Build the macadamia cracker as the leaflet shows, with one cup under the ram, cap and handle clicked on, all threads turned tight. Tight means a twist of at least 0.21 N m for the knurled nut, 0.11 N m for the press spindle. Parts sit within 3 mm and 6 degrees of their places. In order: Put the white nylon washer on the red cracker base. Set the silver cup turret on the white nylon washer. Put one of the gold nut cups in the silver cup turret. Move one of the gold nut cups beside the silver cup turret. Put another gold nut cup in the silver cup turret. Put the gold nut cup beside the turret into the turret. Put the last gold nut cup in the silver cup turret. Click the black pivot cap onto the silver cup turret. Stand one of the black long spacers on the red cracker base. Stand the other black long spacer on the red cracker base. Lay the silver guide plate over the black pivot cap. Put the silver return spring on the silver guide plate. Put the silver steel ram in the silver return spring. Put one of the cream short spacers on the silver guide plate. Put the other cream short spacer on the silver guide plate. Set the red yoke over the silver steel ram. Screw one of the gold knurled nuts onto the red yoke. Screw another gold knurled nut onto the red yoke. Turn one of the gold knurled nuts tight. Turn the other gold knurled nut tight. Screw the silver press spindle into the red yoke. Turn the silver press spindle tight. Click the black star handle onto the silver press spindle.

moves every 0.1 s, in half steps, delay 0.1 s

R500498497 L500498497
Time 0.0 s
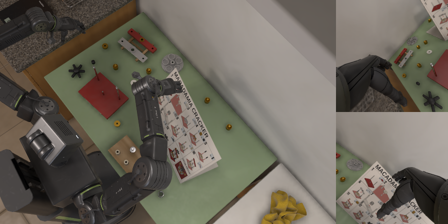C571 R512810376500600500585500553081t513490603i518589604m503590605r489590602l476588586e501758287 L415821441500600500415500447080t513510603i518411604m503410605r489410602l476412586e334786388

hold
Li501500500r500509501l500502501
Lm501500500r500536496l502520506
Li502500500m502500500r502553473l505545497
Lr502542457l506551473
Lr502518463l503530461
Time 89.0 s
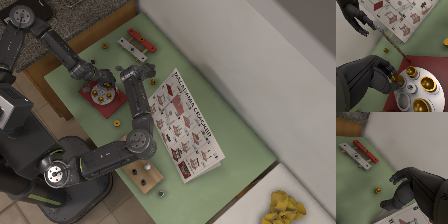C571 R491851411500600500562500579054t513506604i520573606m505573605r491534556l482532550e491795318 L448874408500600499402500480017t513478604i521447605m504451605r491466548l482466543e369800446

L494500502t500485496i498509497m501506498r500499499l500499500
L494504502
L496508501
L497510500
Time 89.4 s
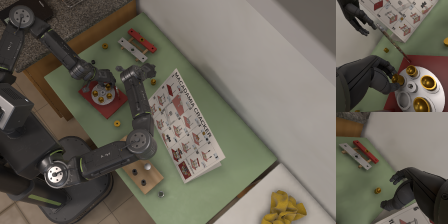C571 R491851411500600500562500579054t513506604i520573606m505573605r491534556l482532550e491795318 L447874409500600499402500480017t512478604i520447605m506450606r491465547l482465543e368800446

L499512498
L499510498
L499510498
Lt503485496r500499500
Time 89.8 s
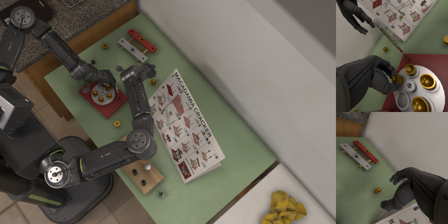C571 R491851411500600500562500579054t513506604i520573606m505573605r491534556l482532550e491795318 L447876409500600499402500480017t511478604i520447605m506450606r491465547l482465543e368802446

hold
Lt504486496m499508496
hold
hold
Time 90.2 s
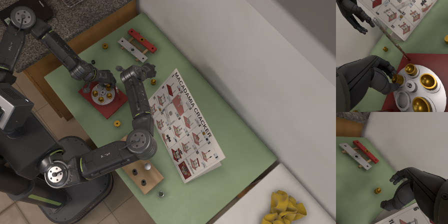C571 R491851411500600500562500579054t513506604i520573606m505573605r491534556l482532550e491795318 L447876409500600500402500480017t511478604i520447605m506450606r492464547l482465543e368802446

L498494497503500500500e508490497
L496486495504500499500
L495486494515500496500
L497488492525500493500
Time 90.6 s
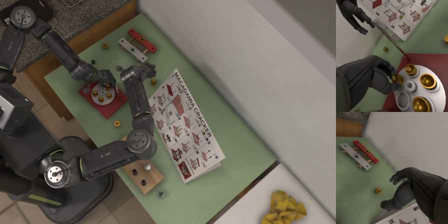C571 R491851411500600500562500579054t513506604i520573606m505573605r491534556l482532550e491795318 L447875409500600501402500480017t512478604i520447605m505450606r492464547l482465543e369801446

L497492490536500491500
L497494490540500490500
L497496490536500491500
L497496492530500493500
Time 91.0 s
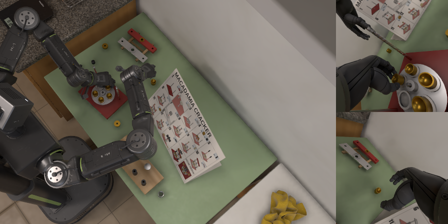C571 R491851411500600500562500579054t513506604i520573606m505573605r491534556l482532550e491795319 L447874409505598520402509480017t513478604i520447605m505450605r492464547l482465543e373801445

L498498494518500494500
hold
hold
hold
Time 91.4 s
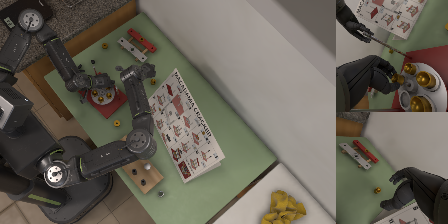C571 R491851411500600500562500579054t513506604i520573606m505573605r491534556l482532550e491795319 L447874408508595529403514482017t513478604i520447605m505450605r492464547l482465543e377802444

hold
L500498500
L501498502
L501502502
L500506500e506502495
L499512498e506502498
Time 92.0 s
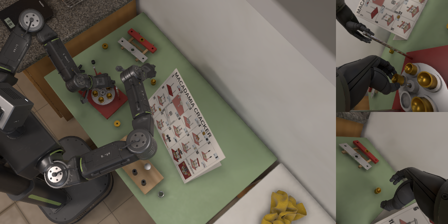C571 R491851411500600500562500579054t513506604i520573606m505573605r491534556l482532550e491795319 L447874408508595530403514482017t513478604i520447605m505450605r492464547l482465543e377802444

L499512498
L499512498
L497510500
Lt502485496m500506498
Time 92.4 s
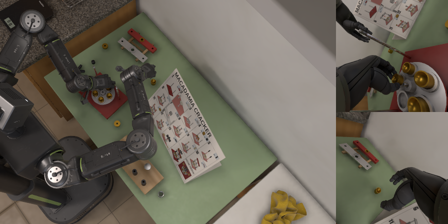C571 R491851411500600500562500579054t513506604i520573606m505573605r491534556l482532550e491795318 L447876408508595530403514482017t513478604i520447605m505451605r492464547l482465543e378802443

hold
hold
R516524515 Lt502489497i499507498m499505497
R535552533 L499500498t501496499i499502499m500502499
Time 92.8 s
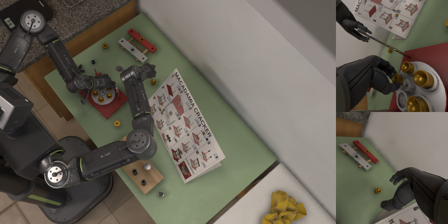C571 R491851411500600500562500579054t513506604i520573606m505573605r491534556l482532550e491795319 L447877409508595530403514482017t512478604i520447605m506450606r492464547l482465543e378803443

R549582545 L499498498t500501500i500499500m500499500
R552598546 L500490500t500501500i500499500m500499500
R539600531 L500472503t500502500i500498500m500498500
R519590515 L500450510498500501500t500502500i500498500m500498500
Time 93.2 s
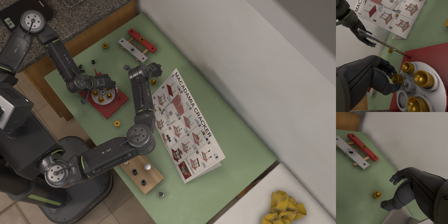C571 R499864419499600499562501579054t513506604i520573606m505573605r491534556l482532550e490802325 L447876409508595529403514482020t512480604i520445605m505449606r492464547l482465543e377803443

R505568504e495536516 L506436538494500502500t500505500i500495500m500493500r500501501l500500501
R499548498 L512434569485500504500t500510500i500489500m500485499r500501504l500501503
L509448601479500506500i500489500m500486499r500501503e412460517
R499512498 L499468618473502508500t501505500r500502503l501502503e409476516
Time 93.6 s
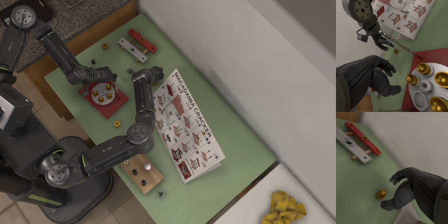C571 R500875420499600500562501579054t513506604i520573606m505573605r491534556l482532550e489809328 L449867415506597525402511481037t512487604i520437605m505438605r492465550l482466545e371797444

L475492619472504506500r500501504l501501503
L450510613472504506500l501501502e392526519
L429522602478500504500t500499500r500499503e395534514
L423526591482498503500r500500502l500500501e402542509
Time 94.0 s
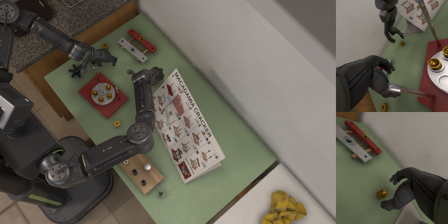C571 R500876420499600500562500579054t513506604i520573606m505573605r491534556l482532550e489810328 L444866434502599510402504482045t513490604i520432605m505432605r492466554l482467548e355795447

L430524576487498502500l500500501e415540504
L443520561490498503500l500500501
L460520540l500500501
L477516523496498501500
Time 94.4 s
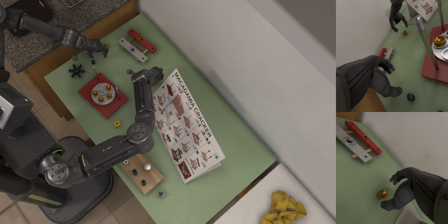C571 R500876420500600500562500579054t513506604i520573606m505573605r491534556l482532550e489810328 L433870446501600502402501481044t513489604i520432605m505432605r492466555l482468549e340802448

L489512508
hold
hold
hold
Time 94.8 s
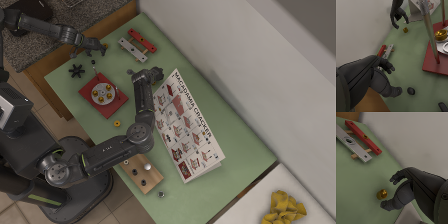C571 R500876420500600500562500579054t513506604i520573606m505573605r491534556l482532550e489810328 L431872448501600500402501480044t513489604i520432605m505432605r492466556l482468550e337803448

hold
hold
hold
R500498497 L502498496
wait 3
R500510497t500503500i500499500m500497500
R498520497t500505500i500497500m500495500
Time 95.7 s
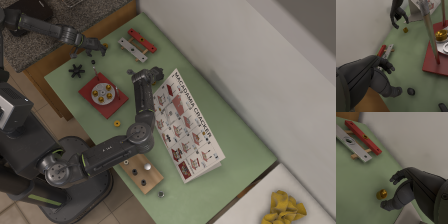C571 R500876420500600500562500579054t513506604i520573606m505573605r491534556l482532550e489810328 L431872448500600500402501480044t513489604i520432605m505432605r492466556l482468550e337803448

R498530497t500505500m500495500
R498532497t500505500i500496500m500495500
R499530498t500504500i500496500m500495500
R499526498t500504500i500496500m500495500
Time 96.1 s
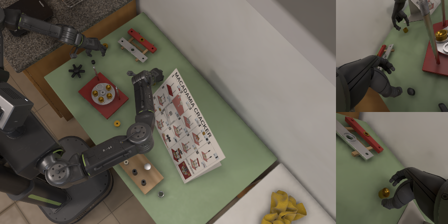C571 R500880420499600500562500578045t513511605i520570606m505567605r491534556l482532550e489813329 L431872448500600500402501480044t513489604i520432605m505432605r492466556l482468550e337803448

R499518498t500504500i500495500m500495500
R500510497t499504500i500495500m500495500
R500504497t499504500i500494500m500495500
Rt500504500i500494500m500495500
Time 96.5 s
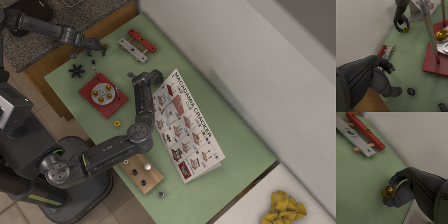C571 R500884420500600500562500579034t513516605i520564606m505561605r491534556l482532550e489815329 L431872448500600500402501480044t513489604i520432605m505432605r492466556l482468550e337803448

Rt500504500i500494500m500495500
Rt500504500i500494500m500495500
Rt500505500i500494500m500495500
Rt500500499i500493500m500499500
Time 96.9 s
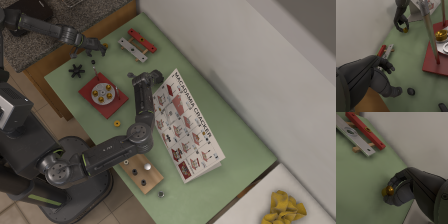C571 R500884420500600500562500579023t513520605i520556606m505555606r491534556l482532550e489815329 L431872448500600500402501480044t513489604i520432605m505432605r492466556l482468550e337803448

Rt500503499i500497499m500498499
Rt501510498i500496498m500495498r500500499l500501499
R493488498502502499500t501514497i499496498m500495498r500500497l501500498
R486470498502504499500t501511498i499496499l501500498
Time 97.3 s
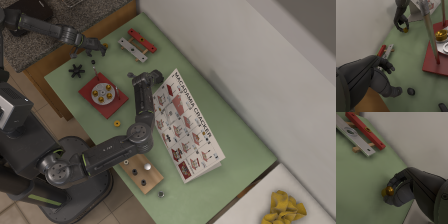C571 R500884420500600500562500579021t512520604i520553606m505553605r491534555l482533549e489815329 L431872448500600500402501480044t513489604i520432605m505432605r492466556l482468550e337803448

R460454497500506500500t501511498i499495499m500495498r500500498l501500498
R423448498500510500500t501512497r500500498l500500498e494462509
R388450497500512500500i499494498m500494498r500500498l500500498e487460525
R368452498500514500500t501514496m499493497r500500498l500500498
